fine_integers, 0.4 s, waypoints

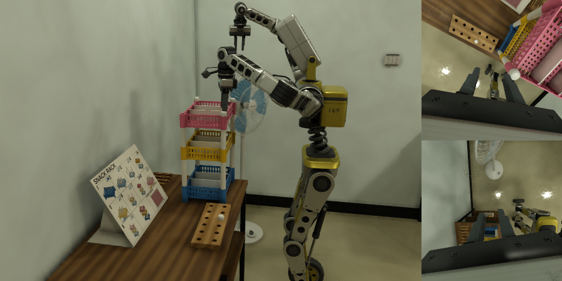R 409 -316 642, 4 -20 -98, -98 -19 0, 27. L 397 342 475, 5 0 -100, 23 -97 1, 48. Base. Camera 168 1943 867, 17 -93 -32, -98 -17 -1
40859,-31643,64235,23235,-19090,2408,2698,39668,34245,47472,31175,3712,789,4841,0,0,0

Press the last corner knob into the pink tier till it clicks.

40898,-31631,64235,23231,-19083,2405,2698,39114,39742,40370,31177,3781,1082,4841,2,6,2
